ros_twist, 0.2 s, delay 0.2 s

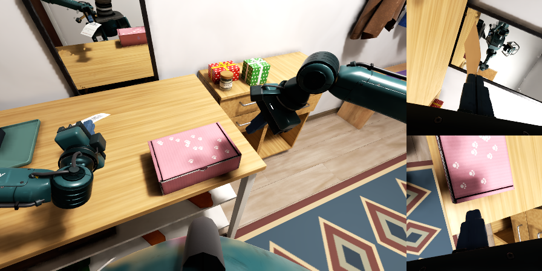R 489 -131 962, 24 38 -89, 86 35 38, 0. L 487 304 974, 94 32 -13, 8 18 98, 0. Base. Head 0 45. Camera 111 0 1314, 71 0 -71, 0 -100 0

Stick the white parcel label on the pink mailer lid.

right_twist: {linear: {x: 0.078, y: 0.082, z: -0.015}, angular: {x: 0.02, y: -0.03, z: 0.00}}
right_gripper: {position: 0.000}
left_twist: {linear: {x: -0.067, y: -0.297, z: -0.007}, angular: {x: 0.00, y: 0.00, z: -0.81}}
left_gripper: {position: 0.000}
cmd_vel: {linear: {x: 0.000, y: 0.000}, angular: {z: 0.00}}
head: {pan: 0.00, tilt: 0.00}
